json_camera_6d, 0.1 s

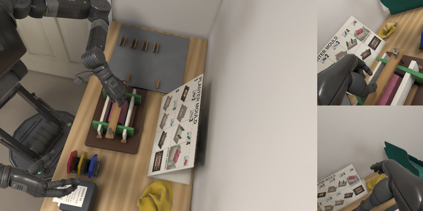R -277 182 748, 60 -25 76, 68 66 -32, 96, tips 15 -12 123, 21 106 124, 4 106 125, -13 107 122, -28 104 102. L -184 -11 1115, -1 54 84, -76 -55 34, 11, tips 15 -28 124, 15 -65 125, 6 -43 75, -10 -40 66, -21 -39 60. Base. Camera 1151, 10 -48 -87
{"right": {"position": [-0.277, 0.182, 0.748], "rotation": [0.417, -0.712, -0.565, 0.684, 0.655, -0.321], "gripper": 0.096, "thumb": [0.015, -0.012, 0.123], "index": [0.021, 0.106, 0.124], "middle": [0.004, 0.106, 0.125], "ring": [-0.013, 0.107, 0.122], "little": [-0.028, 0.104, 0.102]}, "left": {"position": [-0.184, -0.011, 1.115], "rotation": [-0.644, 0.640, -0.418, -0.765, -0.545, 0.343], "gripper": 0.011, "thumb": [0.015, -0.028, 0.124], "index": [0.015, -0.065, 0.125], "middle": [0.006, -0.043, 0.075], "ring": [-0.010, -0.040, 0.066], "little": [-0.021, -0.039, 0.060]}, "base": [0.000, 0.000, 0.000]}

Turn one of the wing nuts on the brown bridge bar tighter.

{"right": {"position": [-0.277, 0.182, 0.748], "rotation": [0.416, -0.712, -0.565, 0.684, 0.654, -0.321], "gripper": 0.096, "thumb": [0.015, -0.012, 0.123], "index": [0.021, 0.106, 0.124], "middle": [0.004, 0.106, 0.125], "ring": [-0.013, 0.107, 0.122], "little": [-0.028, 0.104, 0.102]}, "left": {"position": [-0.191, 0.028, 1.094], "rotation": [-0.508, 0.719, -0.474, -0.861, -0.438, 0.258], "gripper": 0.011, "thumb": [0.015, -0.028, 0.124], "index": [0.015, -0.064, 0.125], "middle": [0.006, -0.043, 0.074], "ring": [-0.010, -0.040, 0.065], "little": [-0.021, -0.039, 0.059]}, "base": [0.000, 0.000, 0.000]}
